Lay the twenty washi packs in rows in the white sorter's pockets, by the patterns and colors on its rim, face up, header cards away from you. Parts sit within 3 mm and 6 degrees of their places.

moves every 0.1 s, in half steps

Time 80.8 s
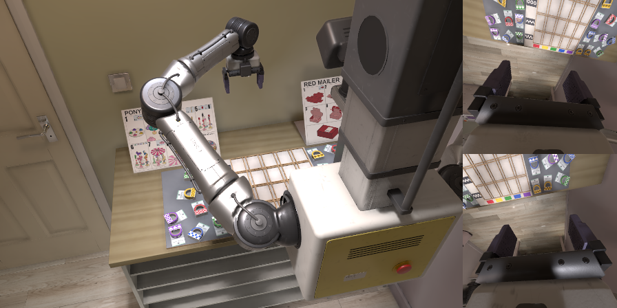C543 R603676499500600500598500520094e676643466 L502663499500600500598500520094e451632437

R500464500e500462500 L500462500e500462500
R500464500e501464502 L500464500e500462500
R500462500e500462500 L500462500e500462500
R500462500e500462500 L500462500e500462500
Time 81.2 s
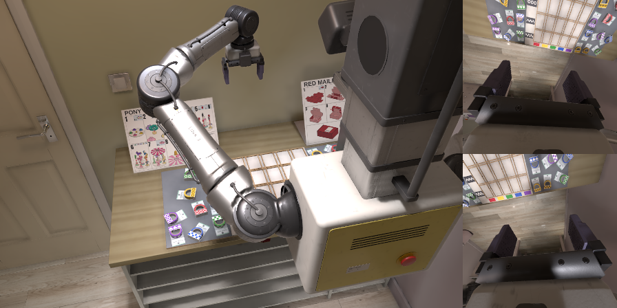C543 R602667499500600500598500520094e676635466 L502655499500600500598500520094e451624437

R500462500e500462500 L500462500e500462500
R500462500e500462500 L500462500e500462500
R500462500e500462500 L500462500e500462500
R500460500e500462500 L500462500e500462500
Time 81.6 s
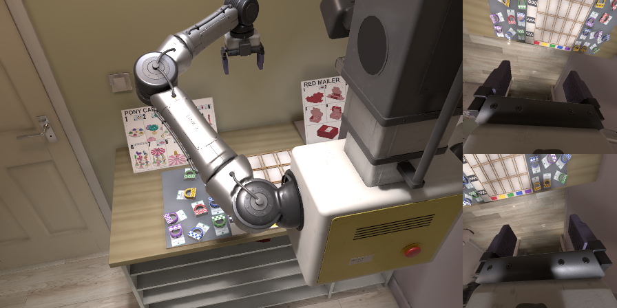C543 R603659499500600500598500520094e676627466 L502646499500600500598500520094e451615437

R500462500e500462500 L500464500e500462500
R500462500e500462500 L500462500e500462500
R500462500e500462500 L500460500e500462500
R500462500e500462500 L500462500e500462500
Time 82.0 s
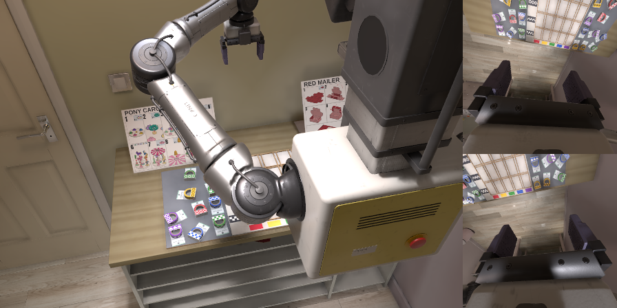C543 R603650499500600500598500520094e676618466 L502638499500600500598500520094e451607437

R500464500e500462500 L500464500e500462500
R500468500e500464500 L500468500e498464501
R500474500e501466502 L500474500e496466501
R500482500e501476502 L500482500e498476501
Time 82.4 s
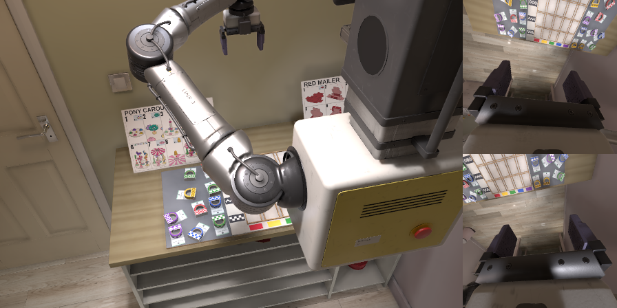C543 R602644499500600500598500520094e676610467 L502631499500600500598500520094e451599437

R500488500e500486500 L498488501e500486500
hold
L500496500
hold
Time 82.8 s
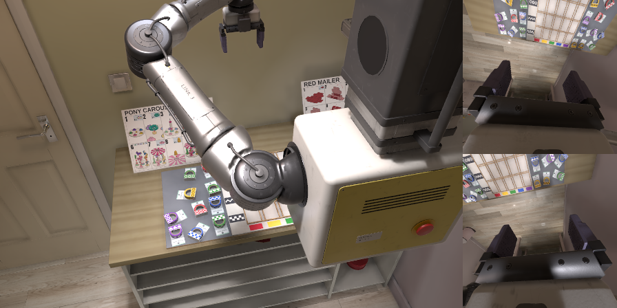C543 R602642499500600500598500520094e677609467 L502629499500600500598500520094e451597437

hold
hold
B502500503
B509500512
B518500525
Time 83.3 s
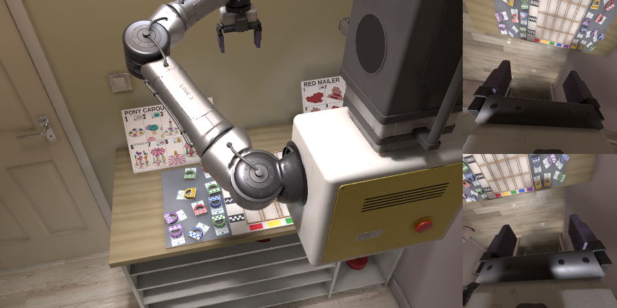C543 R599642502500600500598500522094e675609470 L499630499500600500598500522094e450597436

B526500538
B533499548
B539497557
B545495565
